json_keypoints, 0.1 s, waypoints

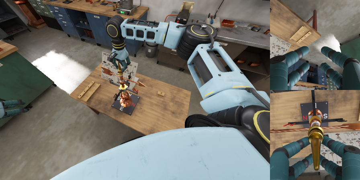R 541 -91 459, 0 0 -100, 75 66 0, 16, tips 18 -14 131, 19 18 131, -19 6 128, -19 -5 128. L 433 421 469, 50 0 -87, -1 100 0, 21, tips 19 19 131, 19 -19 131, -19 -19 131, -19 19 131. Base. Camera 119 -23 853, 51 -18 -84, -34 -94 0
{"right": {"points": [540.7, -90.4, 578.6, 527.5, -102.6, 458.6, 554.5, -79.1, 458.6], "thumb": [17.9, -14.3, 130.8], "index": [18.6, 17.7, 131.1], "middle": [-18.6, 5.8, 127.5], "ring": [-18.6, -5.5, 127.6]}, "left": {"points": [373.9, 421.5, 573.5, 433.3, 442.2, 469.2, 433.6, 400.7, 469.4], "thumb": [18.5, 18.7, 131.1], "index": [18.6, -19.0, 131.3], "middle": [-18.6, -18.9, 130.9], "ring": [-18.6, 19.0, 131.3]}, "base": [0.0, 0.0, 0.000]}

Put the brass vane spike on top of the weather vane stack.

{"right": {"points": [528.2, -93.9, 578.1, 518.0, -95.3, 458.1, 538.9, -93.0, 458.1], "thumb": [18.3, -0.5, 125.4], "index": [18.6, -5.5, 120.8], "middle": [-18.6, -4.1, 122.0], "ring": [-18.6, 5.4, 122.2]}, "left": {"points": [374.6, 422.5, 573.2, 433.9, 443.2, 468.9, 434.2, 401.8, 469.1], "index": [18.6, -19.4, 131.4], "middle": [-18.6, -19.6, 130.9], "ring": [-18.6, 18.8, 131.2]}, "base": [0.5, 0.2, 0.000]}
